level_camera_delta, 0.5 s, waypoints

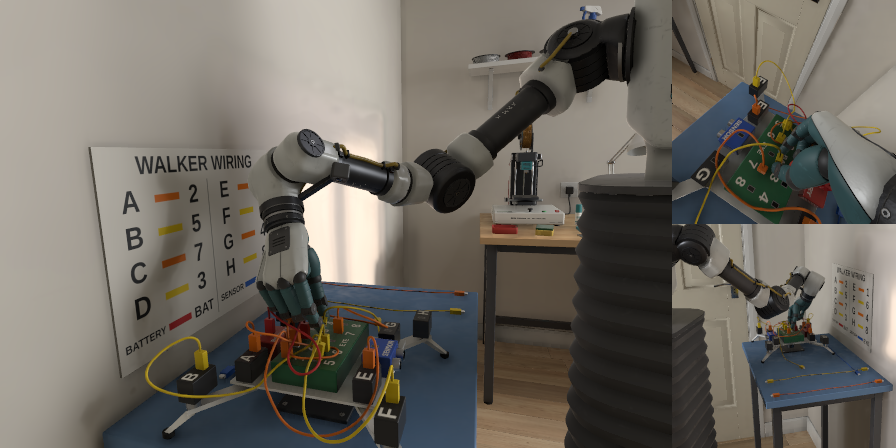R -29 217 522, 36 93 7, -19 15 -97, 2, tips 15 36 125, 16 62 125, 6 43 74, -10 40 66, -21 39 60. Base. Camera 324, -1 16 99, 100 4 0

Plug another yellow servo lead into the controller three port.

R500501501500500500499t501517494i502484495m501500496r500500496l501500497 B500500500
